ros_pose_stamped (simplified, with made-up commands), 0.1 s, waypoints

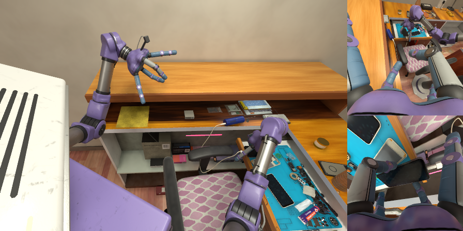R 710 -428 78, 20 -7 -98, 70 71 9, 68, tips 0 -43 178, 128 0 172, 1 45 178, -121 0 175. L 619 132 451, 15 -86 -49, -47 -50 72, 34, tips 0 27 179, 146 0 157, 0 -27 179, -146 0 157. Camera 53 -191 852, 64 29 -71, 44 -90 2
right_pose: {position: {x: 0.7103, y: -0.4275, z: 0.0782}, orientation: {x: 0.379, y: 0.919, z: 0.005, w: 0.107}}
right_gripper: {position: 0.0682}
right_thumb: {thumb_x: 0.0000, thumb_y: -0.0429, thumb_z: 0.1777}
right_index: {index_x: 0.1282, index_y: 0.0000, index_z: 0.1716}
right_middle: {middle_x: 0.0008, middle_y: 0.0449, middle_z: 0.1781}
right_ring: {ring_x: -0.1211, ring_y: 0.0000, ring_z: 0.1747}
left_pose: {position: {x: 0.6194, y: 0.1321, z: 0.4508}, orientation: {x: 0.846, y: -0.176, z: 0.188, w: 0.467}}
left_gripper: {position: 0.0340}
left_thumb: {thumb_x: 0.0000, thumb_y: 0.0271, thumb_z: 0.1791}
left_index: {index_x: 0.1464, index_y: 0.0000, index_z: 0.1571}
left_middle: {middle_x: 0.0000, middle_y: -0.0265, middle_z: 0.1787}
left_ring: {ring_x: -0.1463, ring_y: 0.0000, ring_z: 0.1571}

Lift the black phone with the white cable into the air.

right_pose: {position: {x: 0.7179, y: -0.3913, z: 0.1292}, orientation: {x: 0.386, y: 0.912, z: 0.076, w: 0.118}}
right_gripper: {position: 0.0543}
right_thumb: {thumb_x: 0.0000, thumb_y: -0.0094, thumb_z: 0.1605}
right_index: {index_x: 0.1292, index_y: 0.0000, index_z: 0.1706}
right_middle: {middle_x: -0.0009, middle_y: -0.0050, middle_z: 0.1490}
right_ring: {ring_x: -0.1161, ring_y: 0.0000, ring_z: 0.1767}
left_pose: {position: {x: 0.6487, y: 0.0699, z: 0.4386}, orientation: {x: 0.846, y: -0.184, z: 0.179, w: 0.468}}
left_gripper: {position: 0.0334}
left_thumb: {thumb_x: 0.0000, thumb_y: 0.0272, thumb_z: 0.1794}
left_index: {index_x: 0.1468, index_y: 0.0000, index_z: 0.1573}
left_middle: {middle_x: 0.0000, middle_y: -0.0264, middle_z: 0.1790}
left_ring: {ring_x: -0.1468, ring_y: 0.0000, ring_z: 0.1573}
